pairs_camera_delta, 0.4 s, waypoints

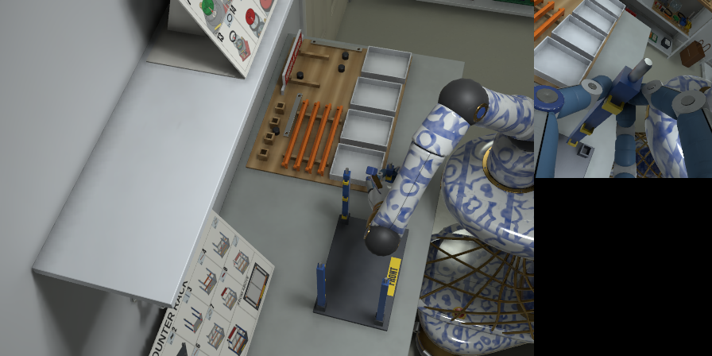R 302 -7 1643, 24 -54 81, 97 14 -19, 9, tips 0 -19 147, 7 7 143, -7 7 143. Base. Camera 1684, -8 -54 -84

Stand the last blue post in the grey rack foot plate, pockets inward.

position x=+11 y=+14 z=+11 rotation rx=+0.1 ry=+0.6 rz=+0.6 grip=-9 thumb thumb_x=+0 thumb_y=+26 thumb_z=-15 index index_x=-2 index_y=-17 index_z=-6 middle middle_x=+2 middle_y=-18 middle_z=-6 | base forward=+0 left=+0 turn_left=+0.0
